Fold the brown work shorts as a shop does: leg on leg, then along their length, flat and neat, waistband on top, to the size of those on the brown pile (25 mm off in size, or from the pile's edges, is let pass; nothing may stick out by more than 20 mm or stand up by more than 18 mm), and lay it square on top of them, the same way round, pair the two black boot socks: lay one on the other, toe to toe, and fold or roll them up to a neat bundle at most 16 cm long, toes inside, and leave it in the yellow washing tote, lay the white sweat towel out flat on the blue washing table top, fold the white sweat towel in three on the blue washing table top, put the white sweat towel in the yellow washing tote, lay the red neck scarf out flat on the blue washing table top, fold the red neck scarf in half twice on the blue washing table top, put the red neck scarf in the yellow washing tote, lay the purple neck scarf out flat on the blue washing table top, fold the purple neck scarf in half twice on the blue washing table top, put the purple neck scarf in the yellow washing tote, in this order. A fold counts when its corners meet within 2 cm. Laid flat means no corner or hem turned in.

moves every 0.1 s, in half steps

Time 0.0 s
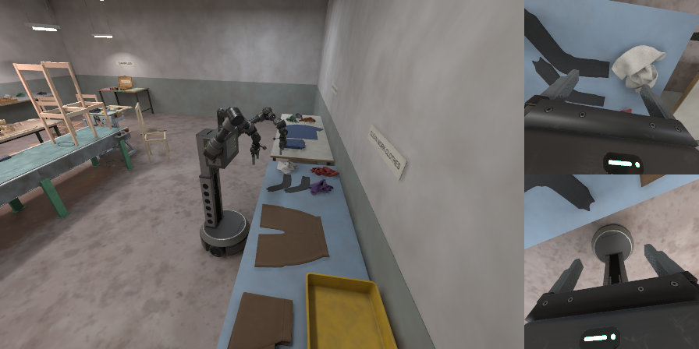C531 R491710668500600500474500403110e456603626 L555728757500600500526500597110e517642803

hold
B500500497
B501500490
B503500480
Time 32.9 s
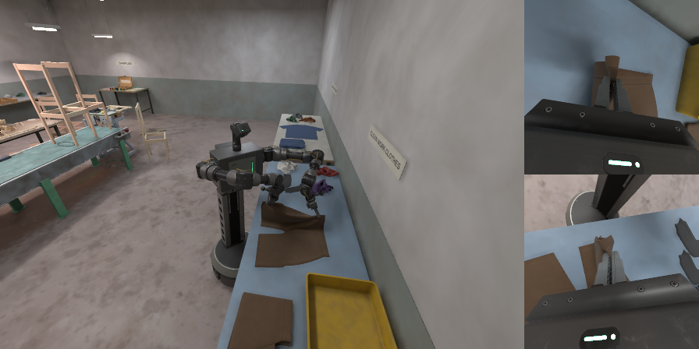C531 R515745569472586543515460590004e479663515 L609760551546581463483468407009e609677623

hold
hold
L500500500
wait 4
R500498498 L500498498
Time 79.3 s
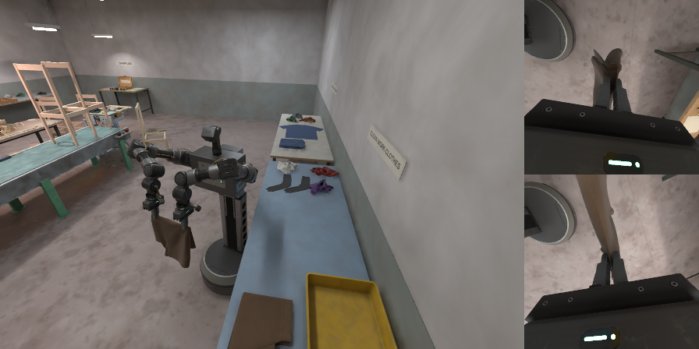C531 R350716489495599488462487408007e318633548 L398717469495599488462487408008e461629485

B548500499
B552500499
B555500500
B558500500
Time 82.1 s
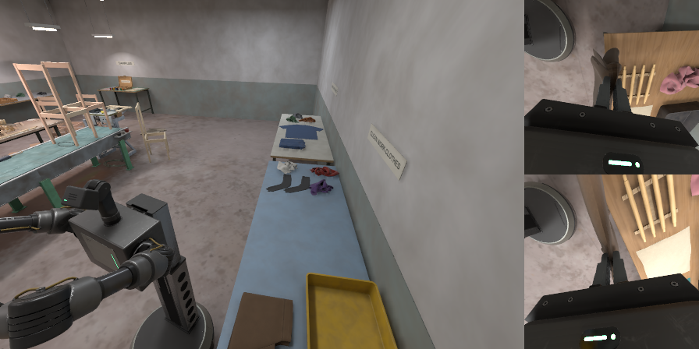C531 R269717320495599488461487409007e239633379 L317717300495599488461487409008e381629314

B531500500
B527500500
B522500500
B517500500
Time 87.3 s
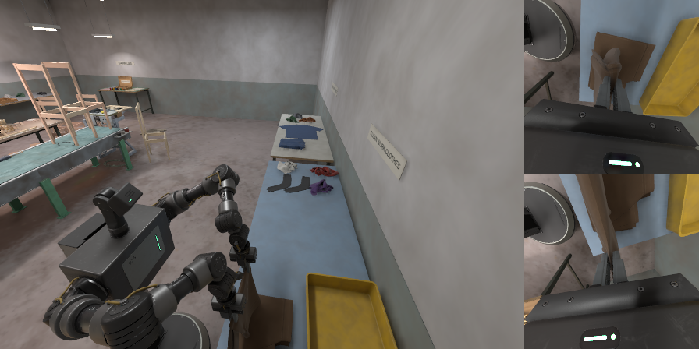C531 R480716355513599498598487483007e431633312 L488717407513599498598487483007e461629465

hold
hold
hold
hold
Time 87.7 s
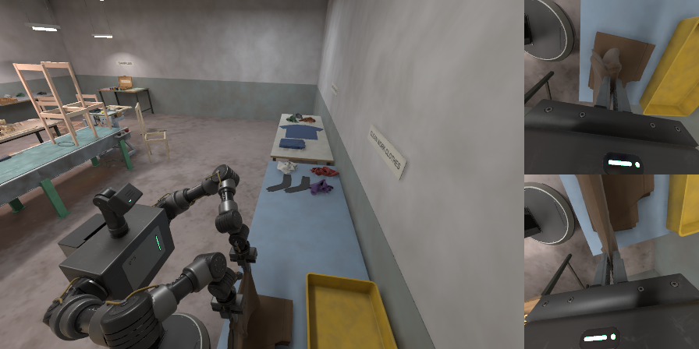C531 R480716355513599498598487483007e431633311 L488717407513599498598487483007e461629465

hold
hold
hold
hold
hold
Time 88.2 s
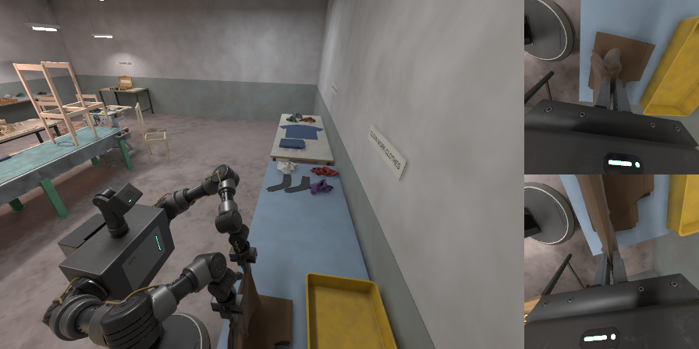C531 R480716355513599498598487483007e431633311 L488717407513599498598487483007e461629465

hold
hold
hold
hold
R502500502 L502498502
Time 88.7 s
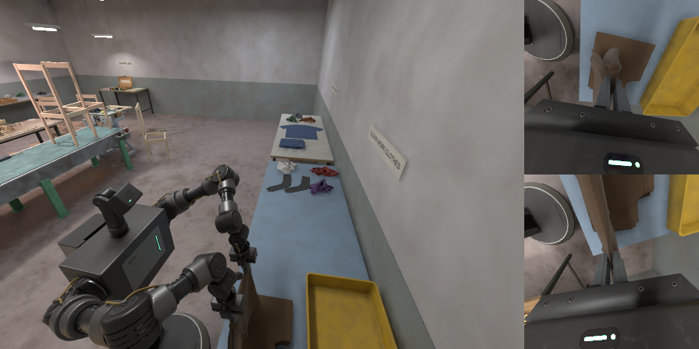C531 R480716355513599498598487483007e431633311 L488717407513599498598487483007e461629465

R509498503 L506498501
R517498503500500498500 L515498504500498498500
R525498504499498496500 L521498505499498496500
R533498505499498496500 L532496507499498494500
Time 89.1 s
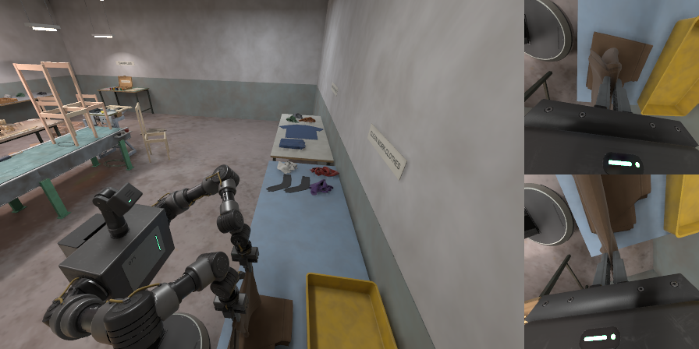C531 R483716356514599498598486483007e432634313 L491717407514599498598486484007e462630465

R541496506499498494500 L538496508499498494500
R550496508499498494500 L546498509499498494500
R558498507499496492500 L554498508499498494500
R562498506499496492500 L556498507499498492500
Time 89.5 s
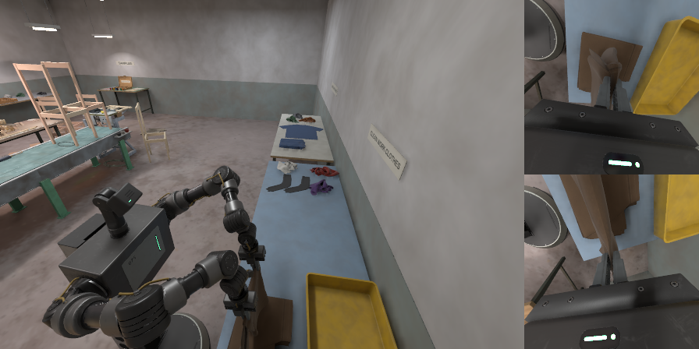C531 R493716357518598498597482485007e435635319 L500716409517598498597482485007e463631464

R563498502499496492500 L558496505499496492500
R561498500497498492500 L557496501499496492500
R561498498497498492500 L559496499499498492500
R560500496499498492500 L558500497499498492500e502510477
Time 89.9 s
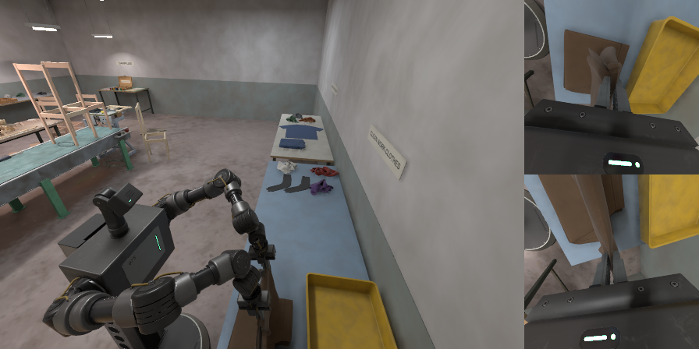C531 R506716357522597497597478487007e438639327 L513716409522597497597477487007e464634462

R560500493499498492500 L558500495499498492500
R559502491499500492500 L558500493499500492500
R559504491499500492500 L560502493499500492500
R559506491499500492500 L559506491499500492500
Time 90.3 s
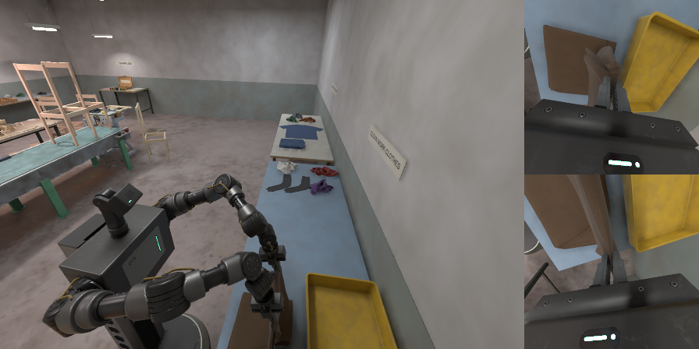C531 R518717356527596496596473488007e442644335 L525716407527596496595473488007e465637456

R559506491499500494500 L559506491499500492500
R553506491499500494500e514536550 L553506490
R545506493499500494500e511534545 L545506493501498494500e509534466
R537504490499500494500 L535504492e507534470
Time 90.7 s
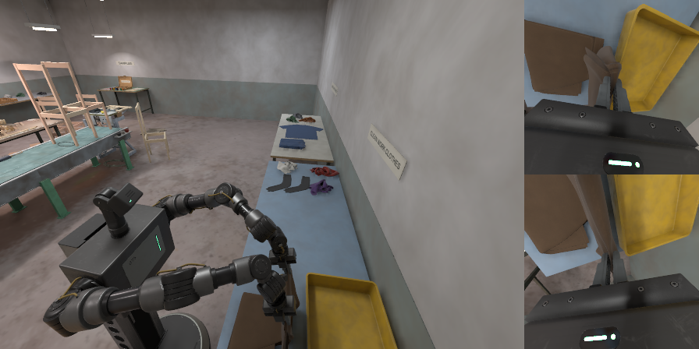C531 R530718354530595496595470488007e445652346 L536718406530595496594469488007e467644448

R527504492 L525502494499500496500e506528477
R517500495499500496500 L519502495
R512500498 L512502498
R506496499 L504498499
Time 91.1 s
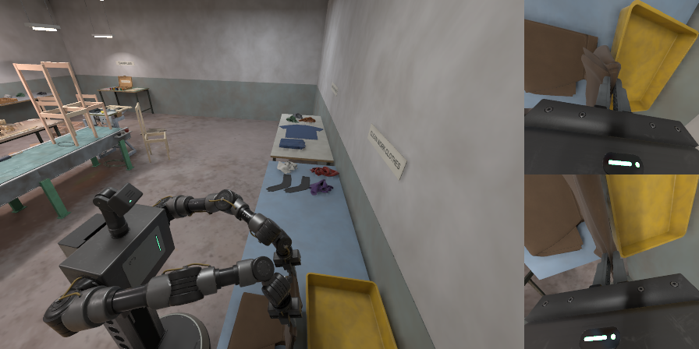C531 R534719353532595496594468488007e446657350 L541719404531595496594468488007e467648444

hold
hold
hold
hold
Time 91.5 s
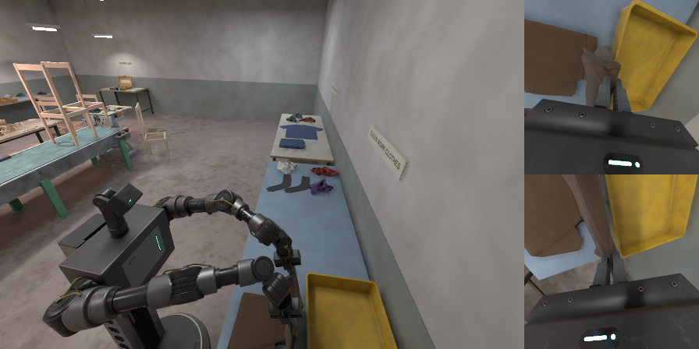C531 R534719353532595496594468488007e446657351 L541719404532595496594468488007e467648443

L500498500500500498500
hold
hold
hold
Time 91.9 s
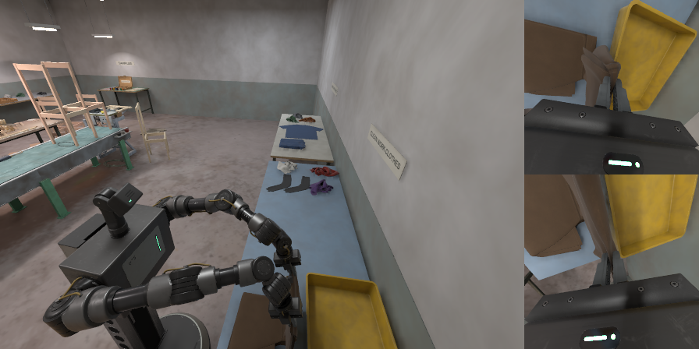C531 R534719353532595496594468488007e446657351 L541719404532595496594467488007e467648444

hold
hold
hold
hold
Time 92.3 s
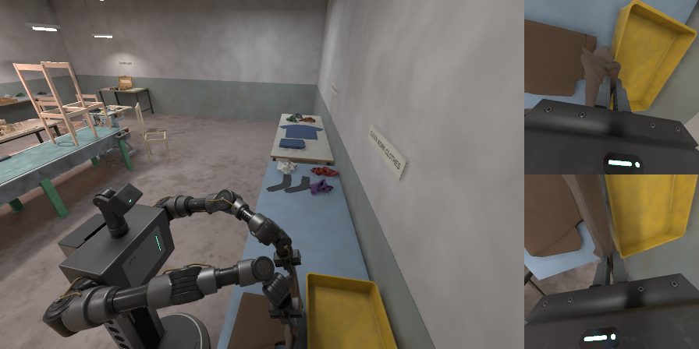C531 R534719353532595496594468488007e446657351 L541719404532595496594467488007e467648444

hold
hold
hold
hold
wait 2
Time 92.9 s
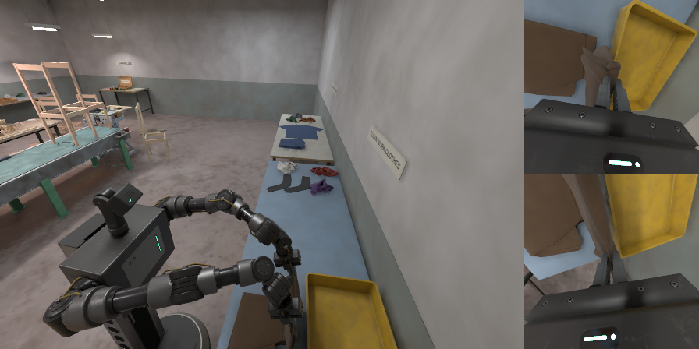C531 R534719353532595496594468488007e446657351 L541719404532595496594467488007e467648444

R502500500498498498500 L498500500500498498500
R504500499499498496500
R508502499499498494500 L500500500499496496500
R510502496499496494500 L500500498499496492500
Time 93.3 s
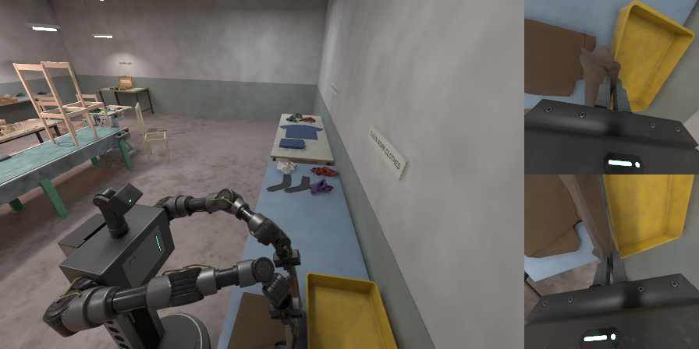C531 R536719353535594496593465489007e446657350 L541719404534594496593466490007e468648445

R514506496499494492500 L500504498500494490500
R515506496498492488500 L500506500500492488500
R514510498500492486500 L500510500500492486500
R512512498499492484500 L498512498497492484500
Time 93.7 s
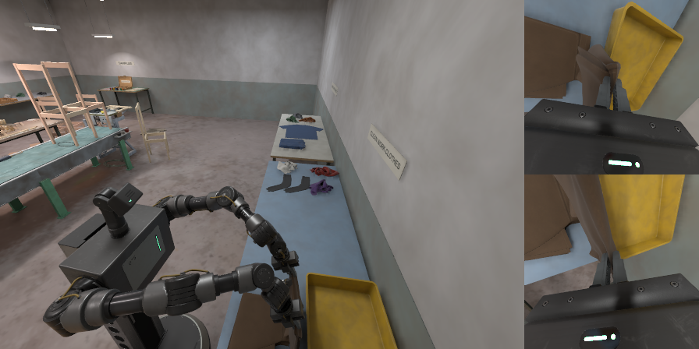C531 R539721352542591497590458494007e446656344 L541721404543590498590457494007e468648448

R504516499499494484500 L496518501498494486500
R498520502500496486500 L494522503498496486500
R492522501498498488500 L490524502500500488500
R486526502498500490500 L490526502500500490500
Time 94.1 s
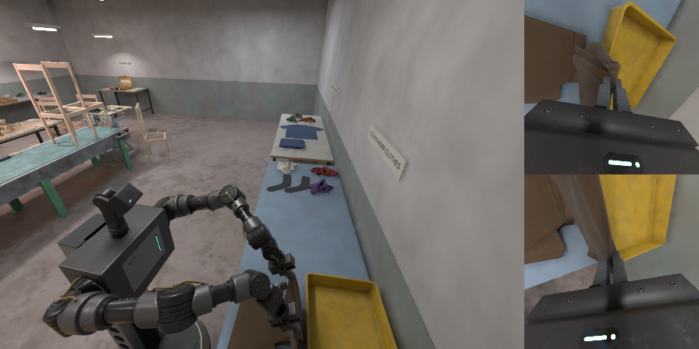C531 R538726352551586497586449497007e446655333 L540726404551586498586449496007e470649453

R482526503501502492500e498506460 L488526502499502494500
R480526503501502494500e499510466 L486526502499502494500
R480526503499502494500 L485526504499502494500
R478524503499504496500 L484524503499504494500
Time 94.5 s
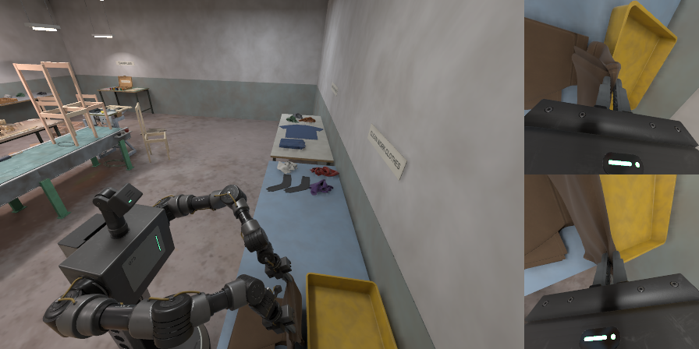C531 R534732353554584497584445496007e445656326 L537732405554584497584446496007e471651456

R476522504499504496500 L482520503499504496500
R476520502499502496500 L481520505499504496500
R474518502499502496500 L478520503499502496500
R474518504499502496500 L478518503499502496500
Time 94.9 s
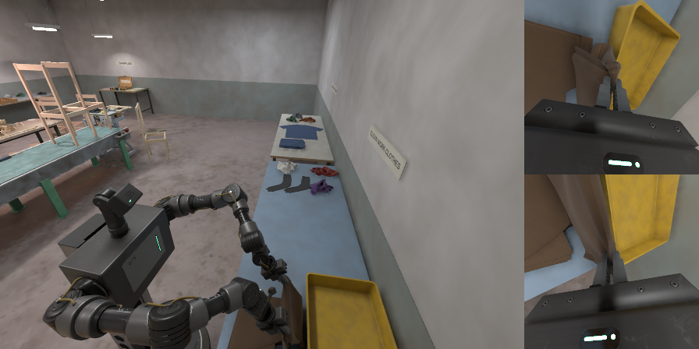C531 R529736354557582495582443494007e444657322 L533736405557582495582443494007e472652459

R476516504499504496500 L480516503501502496500
R478514503 L485512504
R480510503500502498500 L486510504500502498500
R484508503 L488506504500502498500
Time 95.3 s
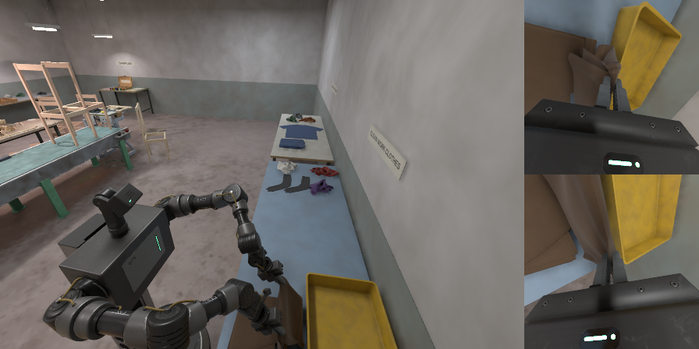C531 R525739354558581494581442493007e444658319 L530739406558581494581442493007e472653461

R490504502 L490504502
R494502501
R498500498500500498500
L500500500500500498500
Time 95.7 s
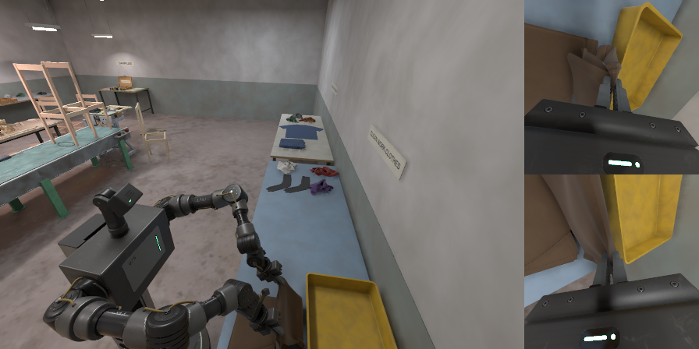C531 R524739354558581494581441492007e444658319 L529739406558581494581442492007e472654461

hold
hold
L498498500
R498498500
